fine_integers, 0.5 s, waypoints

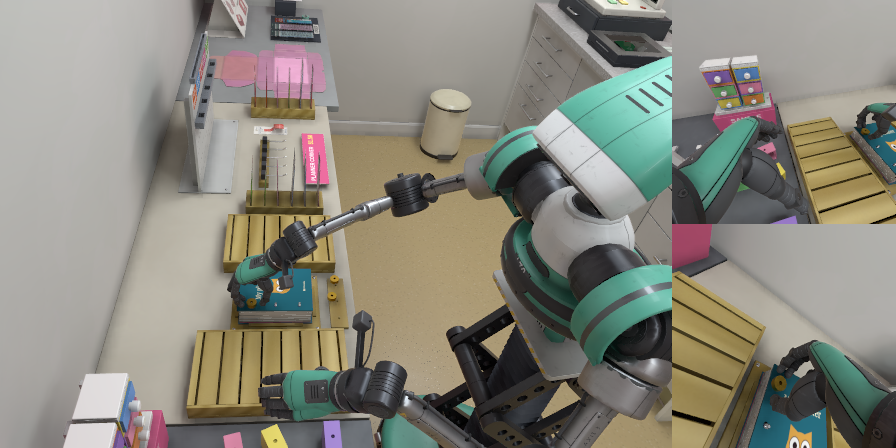R 617 -195 37, -1 -1 -100, 98 -20 -1, 33, tips 15 23 124, 24 70 125, 6 71 125, -10 41 61, -21 40 57. L 547 114 171, 0 -56 -83, -100 0 -1, 96, tips 15 12 123, 21 -106 124, 4 -106 125, -13 -107 122, -28 -104 102. Base. Camera 640 632 1001, -18 -73 -65, -98 16 9
61690,-19474,3727,24308,19821,-226,3279,1497,2267,12435,2387,7034,12542,610,7058,12518,-983,4083,6133,-2132,3971,5696,54692,11381,17078,18819,-18910,5822,9600,1504,1198,12309,2111,-10567,12423,395,-10620,12530,-1255,-10690,12154,-2813,-10442,10219,0,0,0

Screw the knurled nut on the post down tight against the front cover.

61852,-19713,3766,11873,29146,-131,2388,1503,2933,12446,2369,6351,12554,610,6484,12514,-983,3983,6633,-2132,3871,5996,54719,11417,17053,18825,-18909,5818,9600,1502,1198,12309,2112,-10567,12423,394,-10620,12530,-1257,-10690,12154,-2814,-10442,10219,-4,8,1
